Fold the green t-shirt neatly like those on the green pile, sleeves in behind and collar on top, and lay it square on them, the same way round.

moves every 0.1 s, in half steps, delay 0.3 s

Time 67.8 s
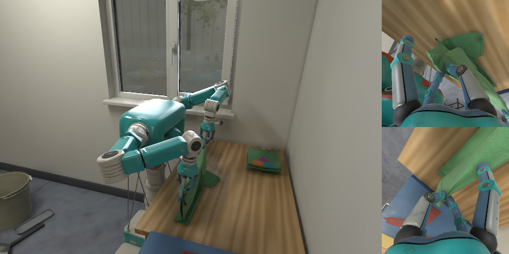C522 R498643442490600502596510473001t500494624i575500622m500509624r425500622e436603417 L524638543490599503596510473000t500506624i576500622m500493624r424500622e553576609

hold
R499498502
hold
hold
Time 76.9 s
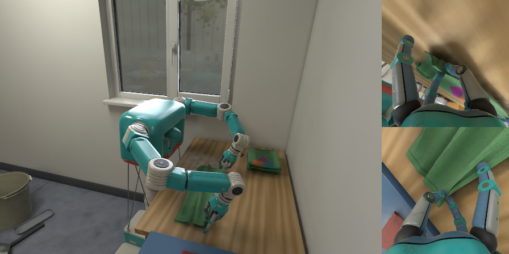C522 R525677434460591512587542475001t500494624i575500622m500508624r425500622e475617427 L551678535460591511587542475000t500506624i576500622m500492624r424500622e557611598

R508502496 L510502498
R507500498 L507502498
R507500498 L506500499
R506500499 L506500499
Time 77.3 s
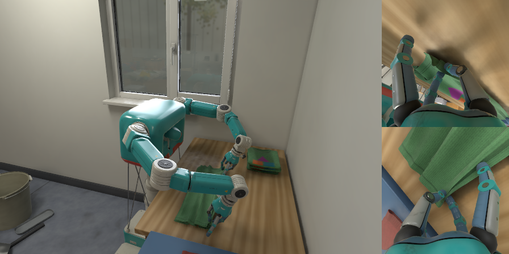C522 R528679434460591511587542475001t500494624i575500622m500508624r425500622e478618429 L554679534460591511587542475000t500506624i576500622m500492624r424500622e557613596

R504500498 L504500498
R504500498 L504498498
R503498500 L503498500
R503496500 L503498500
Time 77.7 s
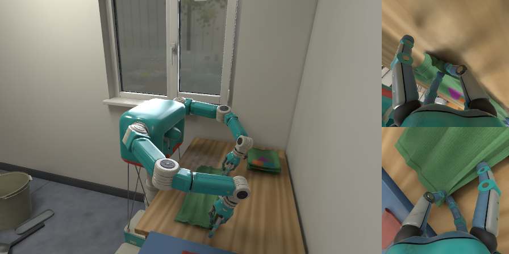C522 R530680433460591511587542475001t500494624i575500622m500508624r425500622e480619430 L556680534460591511587542475000t500506624i576500622m500492624r424500622e556614595

R503496500
L501498498
R500498500
hold
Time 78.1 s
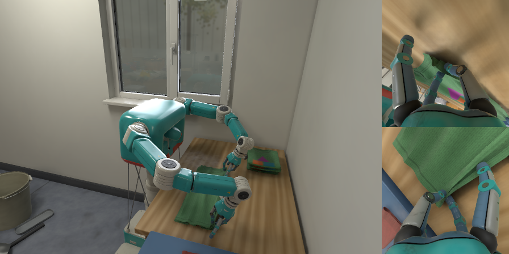C522 R530681433460591511587542475001t500494624i575500622m500508624r425500622e481619431 L557680534460591511587542475000t500506624i576500622m500492624r424500622e556614595

L499496502
hold
hold
hold
hold
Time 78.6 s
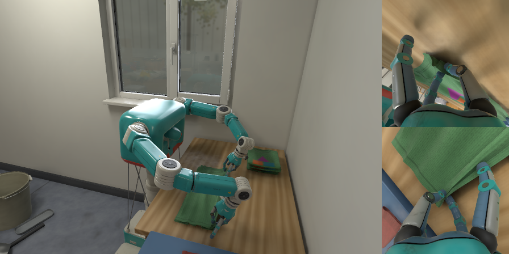C522 R531681433460591511587542475001t500494624i575500622m500508624r425500622e481619431 L557680533460591511587542475000t500506624i576500622m500492624r424500622e556614594

hold
hold
L499498502502500501500
hold
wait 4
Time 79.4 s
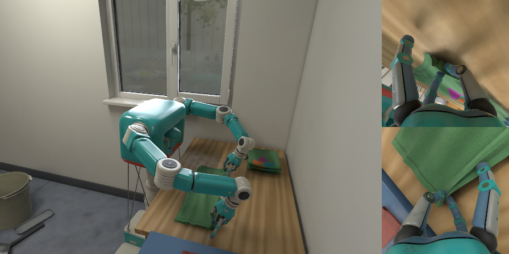C522 R531681433460591511587542475001t500494624i575500622m500508624r425500622e481619431 L557681533459591512587542475000t500506624i576500622m500492624r424500622e555615594

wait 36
R500496500 L500496500
L503496500498500499500
R503498500 L506496499
R507498498 L508496499500500497500
R507496498 L507498498
R506496499500500497500 L507498498
R503498500 L506498499
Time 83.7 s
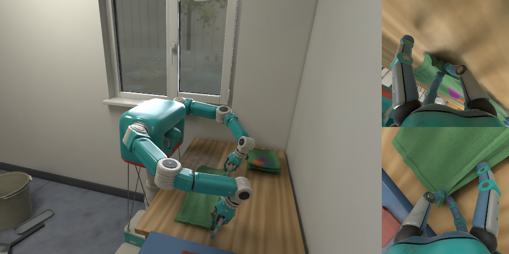C522 R531681432460591511587542475001t500494624i575500622m500508624r425500622e482619431 L558680533460591511587542475000t500506624i576500622m500492624r424500622e555615594

R501498498 L506496499
hold
hold
hold
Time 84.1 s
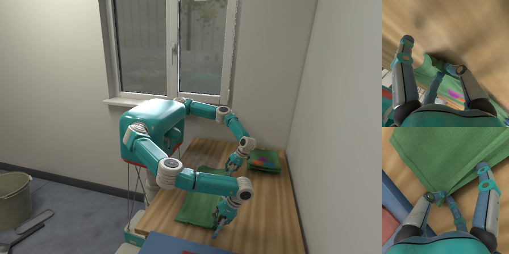C522 R533681432461591511588541475001t500494624i575500622m500508624r425500622e483619432 L560680533460591511588541475000t500506624i576500622m500492624r424500622e555615592

hold
hold
hold
hold
hold
hold
hold
hold
hold
hold
L497498500
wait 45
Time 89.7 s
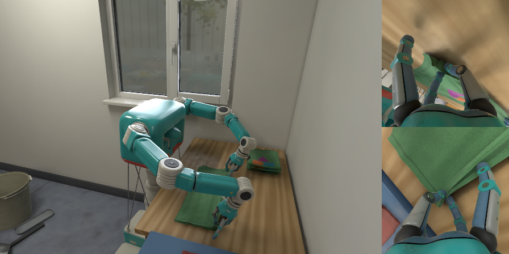C522 R533681432461591511588541475001t500494624i575500622m500508624r425500622e483620432 L561680533460591511588541475000t500506624i576500622m500492624r424500622e555615592

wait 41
Rt500525482m500467473 L499496502500500497500t500475481m500533472
Rt500512489i506500497m500480484r494500497 Lt500487490i506500497m500520484r494500497
R500496500498500499500t500490497i514500492m500505496r485500491 Lt500510497i512500493m500495496r485500491
Rt500479499i516500490m500523499r485500491 Lt500521499i515500491m500478499
R500496500500500497500t500476500i514500490m500527501r489500493 L500496500498500499500t500526500i514500491m500474500r489500493
Rt500481500i510500492r490500493 Lt500520501i511500492m500477502r490500492
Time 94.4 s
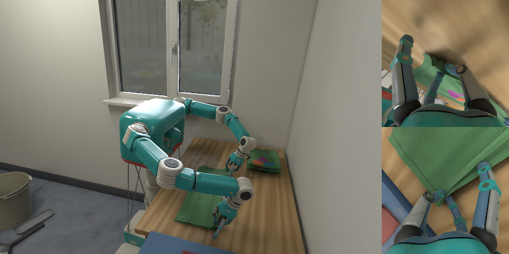C522 R533681432461591511588541475001t500492624i578500621m500507623r422500621e483620432 L561680533461592511588540475001t500507624i578500621m500492623r422500621e555614593

R500494500500500497500t500492500m500510501 L500496500500500497500t500509500m500489501
R501494498498500496500 L503496500498500496500t500502500
R504494498498500496500 L506494499498500496500m500500501r497500497
R506494499498500496500t500501500i500500501 L507494498499500494500m500501500r498500498
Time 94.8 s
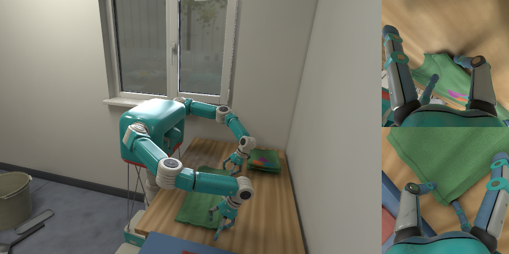C522 R534681432462592511589539475049t500468623i594500610m500531623r407500611e482619432 L561680533462592510588539475049t500532623i594500610m500469623r406500611e555614593

R508494499498500493500m500499500 L507494498499500494500m500501500
R510494498498500493500i500500501 L507494498498500493500
R510492498498500493500 L510492498496500492500
R508492499498500493500 L510492498498500493500r498500498
